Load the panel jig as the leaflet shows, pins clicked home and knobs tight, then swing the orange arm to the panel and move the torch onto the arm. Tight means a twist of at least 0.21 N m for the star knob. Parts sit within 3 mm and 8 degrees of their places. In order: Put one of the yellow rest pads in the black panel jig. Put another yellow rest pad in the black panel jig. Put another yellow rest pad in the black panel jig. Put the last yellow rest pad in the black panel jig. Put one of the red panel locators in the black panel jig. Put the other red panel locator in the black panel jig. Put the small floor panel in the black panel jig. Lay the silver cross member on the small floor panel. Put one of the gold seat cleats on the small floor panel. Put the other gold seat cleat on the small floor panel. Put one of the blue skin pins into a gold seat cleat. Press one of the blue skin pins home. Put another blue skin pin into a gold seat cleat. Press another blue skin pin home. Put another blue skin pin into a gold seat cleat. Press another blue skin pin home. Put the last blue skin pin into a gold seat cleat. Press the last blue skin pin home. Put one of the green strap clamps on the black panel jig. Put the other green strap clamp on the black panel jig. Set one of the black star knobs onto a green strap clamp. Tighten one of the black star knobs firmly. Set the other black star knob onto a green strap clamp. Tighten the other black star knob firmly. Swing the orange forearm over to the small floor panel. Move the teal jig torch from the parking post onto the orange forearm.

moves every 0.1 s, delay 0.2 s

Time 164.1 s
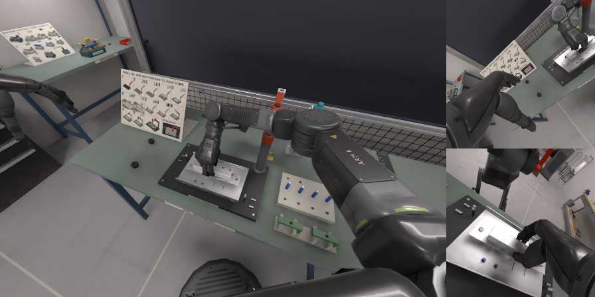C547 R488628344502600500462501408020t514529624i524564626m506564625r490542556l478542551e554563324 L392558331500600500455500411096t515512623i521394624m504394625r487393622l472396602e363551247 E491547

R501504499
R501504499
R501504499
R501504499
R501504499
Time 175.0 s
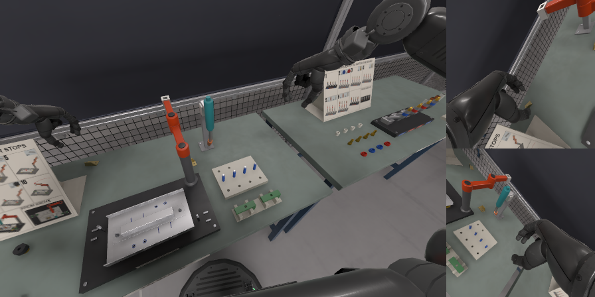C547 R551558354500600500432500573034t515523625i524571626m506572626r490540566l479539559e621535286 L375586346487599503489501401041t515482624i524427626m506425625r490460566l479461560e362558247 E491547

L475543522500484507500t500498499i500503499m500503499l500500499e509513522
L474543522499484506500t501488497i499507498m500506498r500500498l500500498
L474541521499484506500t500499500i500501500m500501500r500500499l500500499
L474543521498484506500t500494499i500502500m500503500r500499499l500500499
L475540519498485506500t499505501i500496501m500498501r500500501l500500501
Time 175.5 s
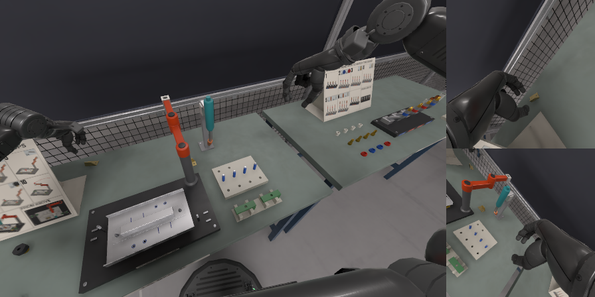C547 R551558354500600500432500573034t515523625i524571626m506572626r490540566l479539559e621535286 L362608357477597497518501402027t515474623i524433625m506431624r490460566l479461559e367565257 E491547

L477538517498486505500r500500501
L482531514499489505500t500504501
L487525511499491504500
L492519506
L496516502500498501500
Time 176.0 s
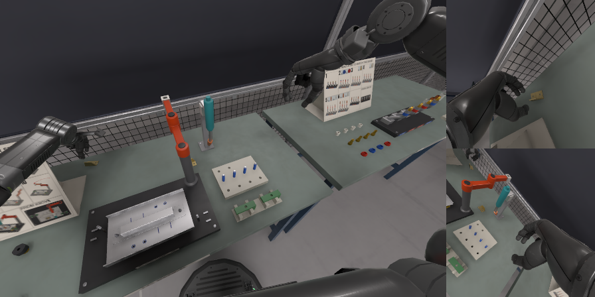C547 R551558354500600500432500573034t515523625i524571626m506572626r490540566l479539559e621535285 L349628366471595486541500409029t515475624i523431625m506431625r490460566l478461559e377573272 E491547

L499509499
hold
L500499500
hold
hold
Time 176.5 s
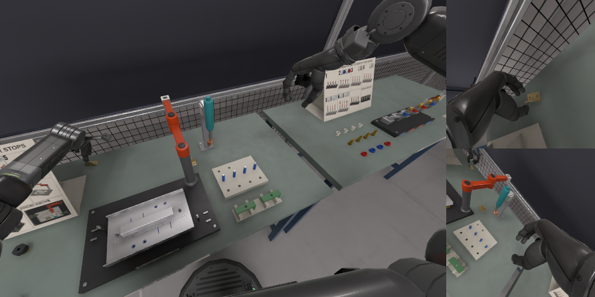C547 R551558354500600500432500573034t515523625i524571626m506572626r490540566l479539559e621535285 L347635368470594484545500411030t515476624i523431625m506431625r490460566l478461559e381576276 E491547

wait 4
L500498499
hold
hold
hold
L495505497
L491512495500499500500
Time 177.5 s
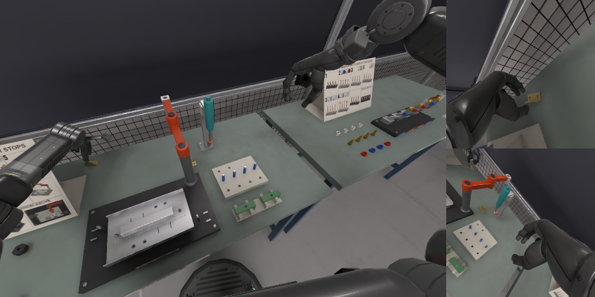C547 R551558354500600500432500573034t515523625i524571626m506572626r490540566l479539559e621535285 L347635368469594484545500411030t515476624i523431625m506431625r490460566l478461559e381576276 E491547

L492518494
L495518496
L498514497
L499509499
L500504499
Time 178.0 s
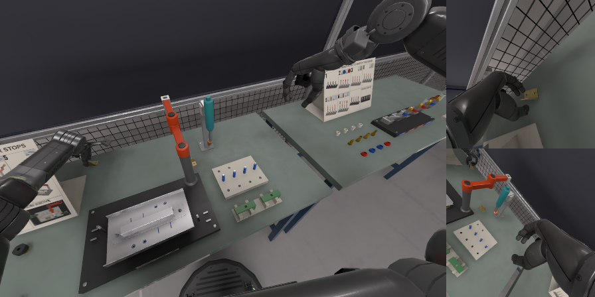C547 R551558354500600500432500573034t515523625i524571626m506572626r490540566l479539559e621535285 L344643366470594484546500411030t515476624i523431625m506431625r490460566l478461559e383578277 E491547

L500501499
hold
Lt500497500i500503500m500502500
Lt500495500i500505500m500504500
Lm500504500
Lt500496500i500505500m500505500
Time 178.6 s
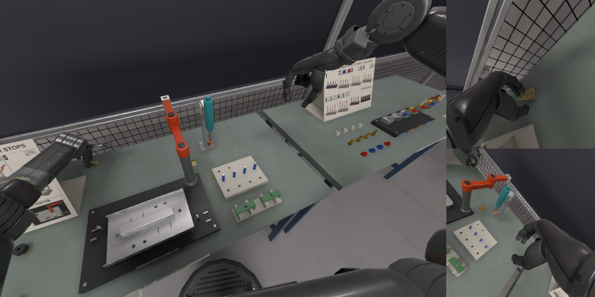C547 R551558354500600500432500573034t515523625i524571626m506572626r490540566l479539559e621535285 L344645366470594484546500411027t515474624i523432625m506432625r490460566l478461559e384579277 E491547

Lt500497500i500505500m500504500
Lt500497500i500505500m500505500
Lt500497500i500505500m501505500
Lt500496500i500505500m501505500
Li500505500m500505500
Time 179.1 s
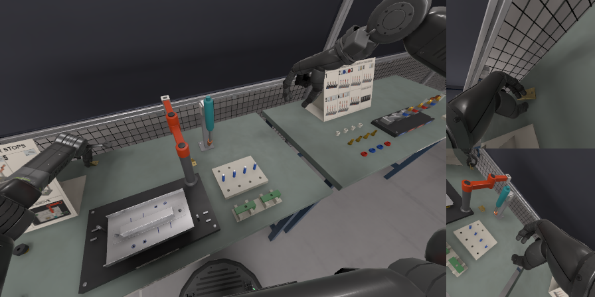C547 R551558354500600500432500573034t515523625i524571626m506572626r490540566l479539559e621535285 L344645366470594484546500411014t515468624i523440625m506439625r490460566l478461559e384579277 E491547

Lt499496500i500506500m500505500
Lt499496500i500506500m500505500
Lt500496500m500505500
hold
Lt501495498i499503498m499502498r500500499
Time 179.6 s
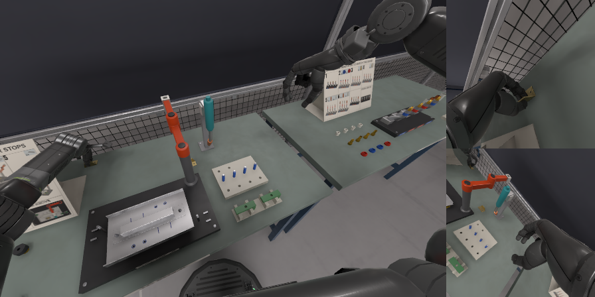C547 R551558354500600500432500573034t515523625i524571626m506572626r490540566l479539559e621535285 L344645366470594484546500411002t515464624i524448626m507446626r490460566l478461559e384579277 E491547

Lt501489496i499505497m499504497r500500497l501500498
Lt501485494i498507497m499505496
Lt501487495m500506497r500500497l501499497
Lr500500497
Lr500500497l501500498
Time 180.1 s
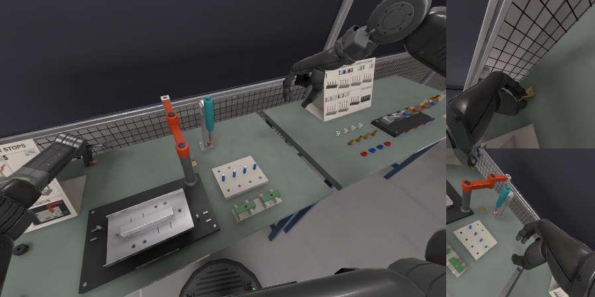C547 R551558354500600500432500573034t515523625i524571626m506572626r490540566l479539559e621535285 L344645366470594484546500411000t515462624i524449625m506448625r490460564l479461558e384579277 E491547

Lr500500497l500500498
hold
Lr500499497l500500498
hold
Lr500499498l500499498
L503498497
L510497495
L517497493r500499499l500499499e491498490
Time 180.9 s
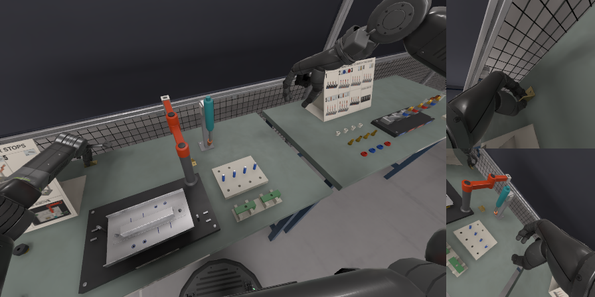C547 R551558354500600500432500573034t515523625i524571626m506572626r490540566l479539559e621535285 L344645366470594484546500411000t515462624i523449625m507448625r490459558l479460553e384579277 E491547

L523498491
L524498489
L525499489r499499499
L523499490
L518499492
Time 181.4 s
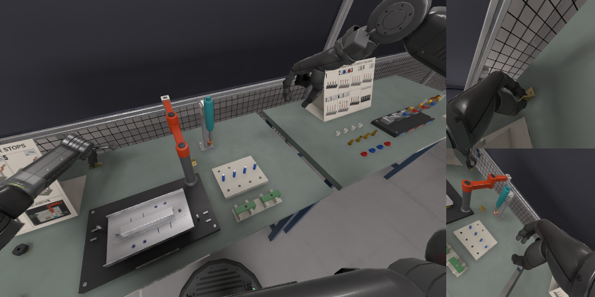C547 R551558354500600500432500573034t515523625i524571626m506572626r490540566l479539559e621535285 L352644363469594484546500411000t515462624i523449625m507448625r490458557l478458552e379579272 E491547

L511499495
L506501497
L502501498t501494498i499504499m500503499
Lt500499500i500501500m500501500
Lt500501500i500499500m500499500
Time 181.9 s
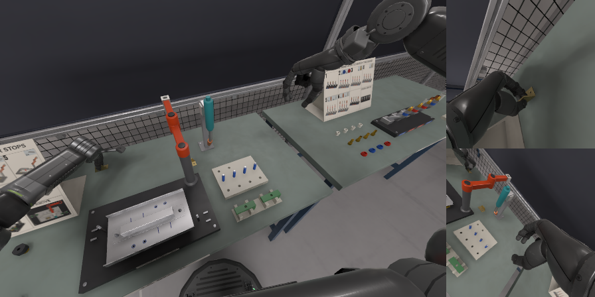C547 R551558354500600500432500573034t515523625i524571626m506572626r490540566l479539559e621535285 L360644360469594484546500411000t515462624i523449625m507448625r490458556l478458551e378580269 E491547

Lt500501500i500498500m500498500
Lt500501500i500497500m500497500
Lt500502500i500497500m500497500
Lt500509500i500487500m500490500r500500503l500501501
Lt500513500i500483500m500486500r500501504l501503503
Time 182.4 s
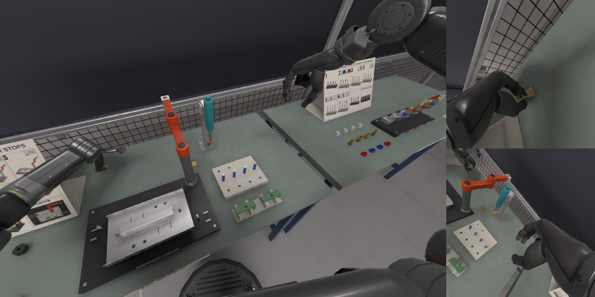C547 R551558354500600500432500573034t515523625i524571626m506572626r490540566l479539559e621535285 L360644360470594484546500411003t515464624i523447626m507446625r490458556l478458551e378580269 E491547

Lt500510500i500487499r501503504l501502505
Lt500504500r500501505l501501503
Li500499500r500500504l500500502
Lr500500504l500500502
Lr500500502
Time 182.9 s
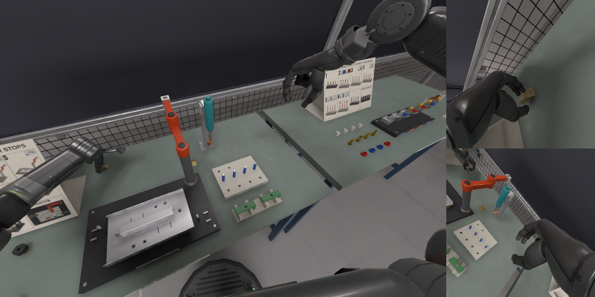C547 R551558354500600500432500573034t515523625i524571626m506572626r490540566l479539559e621535285 L360644360470594484546500411030t515476624i523431625m507431625r490460561l479461556e378580269 E491547

Lr500500502l501500502
hold
Ll500500502
Ll500500501
hold
L500497499
L500494499
L500485499
L500477499500501499500t500498500i500503500m499503500
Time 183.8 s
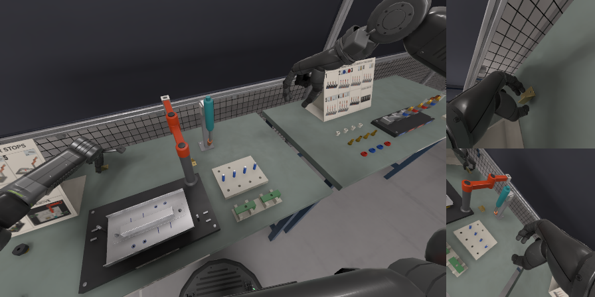C547 R551558354500600500432500573034t515523625i524571626m506572626r490540566l479539559e621535285 L360644360470594484546500411030t515476624i523430626m507431625r490460566l479461559e378580269 E491547

L500473499502501497500t500496500i500505500m499505500
L499475498505501494500i500506500
L498482497507502489500t500496500i500505500m500504500
L497489496508504485500t500497500
L497494496508504483500t500499500e489493483
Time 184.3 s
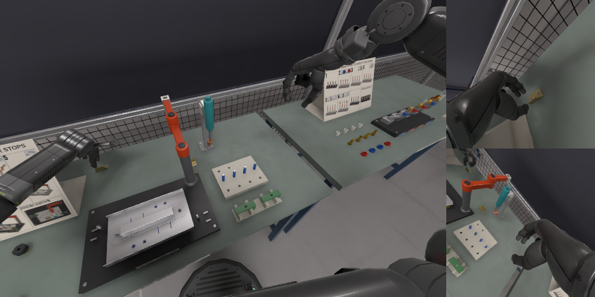C547 R551558354500600500432500573034t515523625i524571626m506572626r490540566l479539559e621535285 L360634360473596487545501411023t515472624i523435626m506435625r490460566l479461559e374576266 E491547

L497496497507504482500t501494499i500504499m500503499r500500499l500500499
L498503498504502488500t500501500i500501500m500501500r500500501l501500500
L499509499502501494500t500496499i500502499m500502499r500500499
L501508499t500501501i500498501m500499501r500500501l500500501
Li500498500
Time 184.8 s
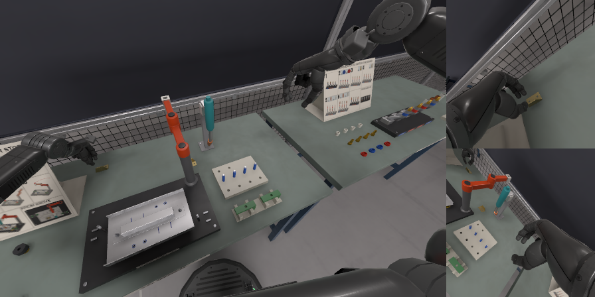C547 R551558354500600500432500573034t515523625i524571626m506572626r490540566l479539559e621535286 L360632359499600499540500408013t515468624i523440625m506439625r490460566l479461559e370574259 E491547

hold
L500499499
hold
L500499499
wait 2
L501505499
L501512499
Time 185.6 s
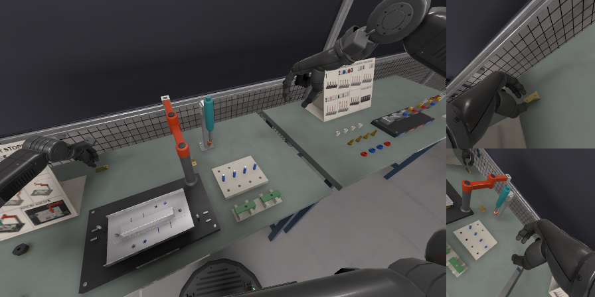C547 R551558354500600500432500573034t515523625i524571626m506572626r490540566l479539559e621535286 L360635359500600500540500408016t515469625i523438625m506438626r490460566l478461560e370575258 E491547

L501516499
L501516499
L500513499
L500509499
hold
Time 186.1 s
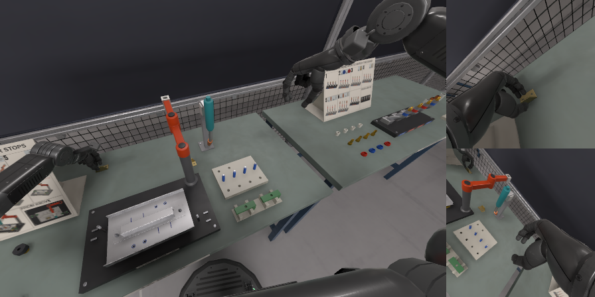C547 R551558354500600500432500573034t515523625i524571626m506572626r490540566l479539559e621535286 L360642359500600500540500408016t515469625i523438625m506438626r490460566l478461560e371578259 E491547

L501500499
hold
L500499499t500494500i500504500m500506500
hold
Lt500494499i500504500m500506499
Lt500495499i500505500m500506499
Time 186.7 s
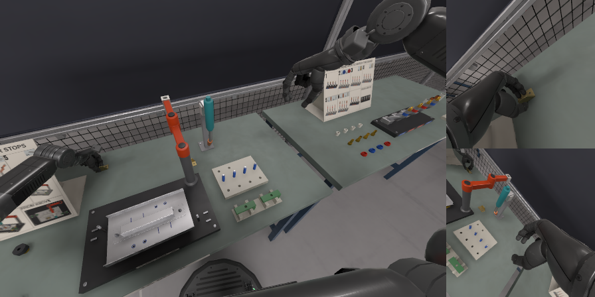C547 R551558354500600500432500573034t515523625i524571626m506572626r490540566l479539559e621535286 L360644359500600500540500408014t515468625i523439625m506439626r490460566l478461560e372579259 E491547

Lt500496500m500505500
Li500505500m500505500
Lt499500500i500501500m500501500
Lt500493497i499503499m500503498r500500499l501500499
Lt501486494i499505497m500505496r500500497l501500497
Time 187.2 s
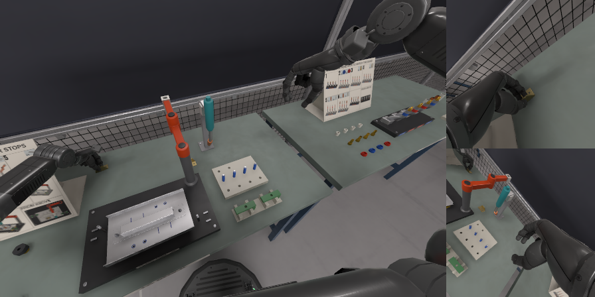C547 R551558354500600500432500573034t515523625i524571626m506572626r490540566l479539559e621535286 L360644359500600500540500408001t515462625i524445626m506447626r490460566l478461560e372579260 E491547

Lt502483493i498507497m499507496
Lr500500497l501500497
Li498508497m499508496r500500497l501499497
Lr500500497
Lr500500497l500500498
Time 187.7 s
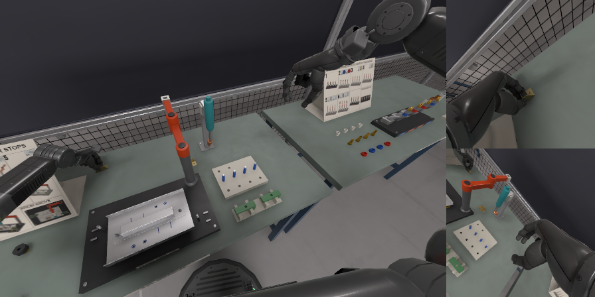C547 R551558354500600500432500573034t515523625i524571626m506572626r490540566l479539559e621535286 L360644359500600500540500408000t515459623i523445625m506447625r490460563l479461557e372579259 E491547

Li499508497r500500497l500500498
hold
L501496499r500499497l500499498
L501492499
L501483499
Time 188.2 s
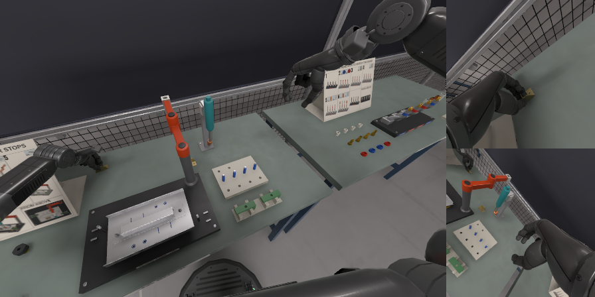C547 R551558354500600500432500573034t515523625i524571626m506572626r490540566l479539559e621535286 L360644359500600500540500408000t515460624i524446625m506447625r490460559l479460553e372579259 E491547

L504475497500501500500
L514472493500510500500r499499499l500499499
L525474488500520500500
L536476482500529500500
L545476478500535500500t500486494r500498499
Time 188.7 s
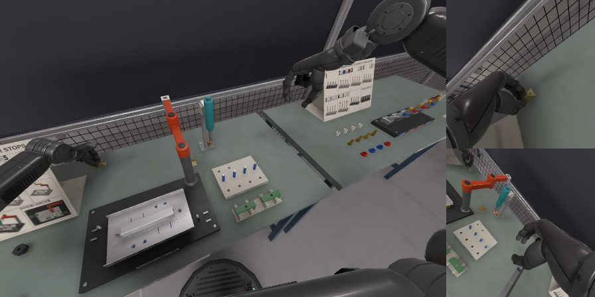C547 R551558354500600500432500573034t515523625i524571626m506572626r490540566l479539559e621535285 L362635358500600500535500406000t516459624i524446625m506447625r490459557l479459551e370576257 E491547

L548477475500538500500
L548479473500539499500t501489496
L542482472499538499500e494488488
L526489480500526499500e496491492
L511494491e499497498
